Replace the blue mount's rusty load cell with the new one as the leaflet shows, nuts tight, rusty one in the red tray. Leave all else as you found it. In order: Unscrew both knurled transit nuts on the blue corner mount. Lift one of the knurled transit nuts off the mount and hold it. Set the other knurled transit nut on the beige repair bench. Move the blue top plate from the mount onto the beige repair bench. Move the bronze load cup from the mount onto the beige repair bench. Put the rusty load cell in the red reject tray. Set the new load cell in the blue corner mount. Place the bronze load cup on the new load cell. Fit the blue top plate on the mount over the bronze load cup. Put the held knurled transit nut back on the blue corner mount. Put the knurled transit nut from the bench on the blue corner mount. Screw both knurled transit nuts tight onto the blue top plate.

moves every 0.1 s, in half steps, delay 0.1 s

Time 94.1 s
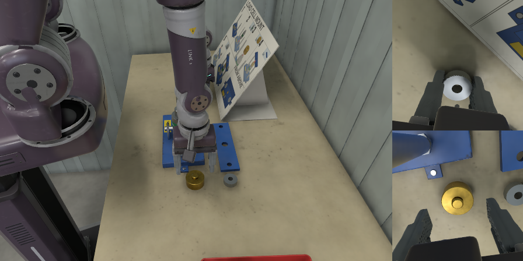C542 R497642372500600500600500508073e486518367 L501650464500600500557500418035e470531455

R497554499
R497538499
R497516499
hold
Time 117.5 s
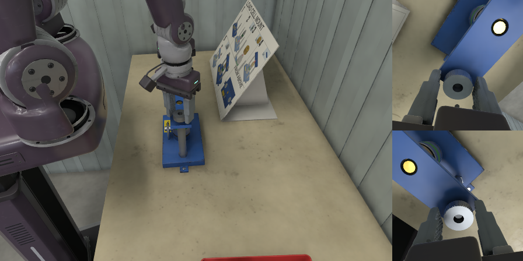C542 R488613393500600500591500459044e465493373 L484614433500600500419500441044e450496434

R499498498500382500500 L497498499500382500500
R499498498500382500500 L497498499500382500500
R497498499500384500500 L499498498500384500500
R497498499500384500500 L499498498500384500500
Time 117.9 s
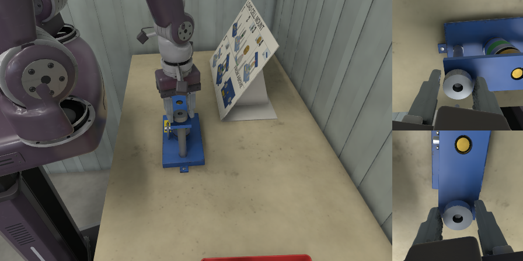C542 R488613393500600500590500544044e465493373 L484614433500600500493500400044e450496434

R497500499500382500500 L497498499500382500500
R497500499500390500500 L497498499500390500500
R497498499500430500500 L497498499502430499500
R499498498500482500460 L497498499502482499460
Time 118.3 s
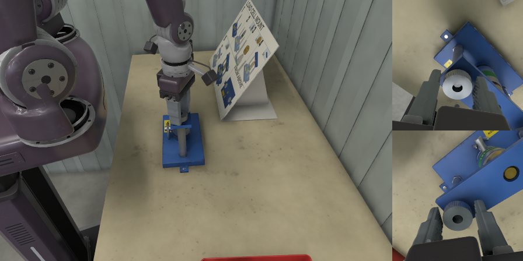C542 R488613393500600500528500596044e465493373 L484614433500600500570500428044e450496434

R499498498502544499460 L499498498500546500460
R500498500502594499490 L499498498498594501460
R500498500500616500490 L497498499500614500490
R500498500500618500490 L497498499500618500490
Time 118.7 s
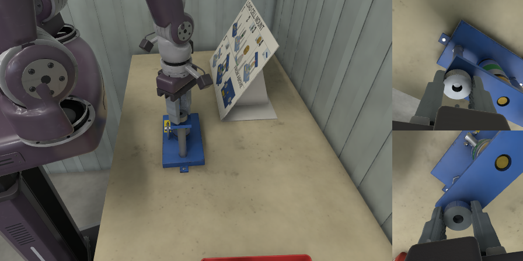C542 R488613393500600500573500568035e466493373 L484614433500600500523500403034e450496434

R500498500499618498500 L497498499500618500490
R499498498499618498500 L497498499500618500500
R499498498500618500500 L497498499500618500500
R497498499500618500500 L497498499500618500500
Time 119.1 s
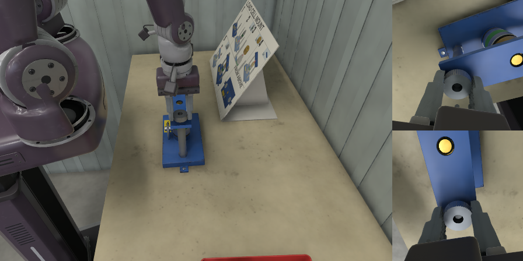C542 R488613393500600500599500488035e466493373 L484614433500600500440500420034e450495434

R497498499499618498500 L497498499500618500500
R497498499499618498500 L497498499500618500500
R497498499499618498500 L497498499500618500500
R497498499499618498500 L497498499500618500500
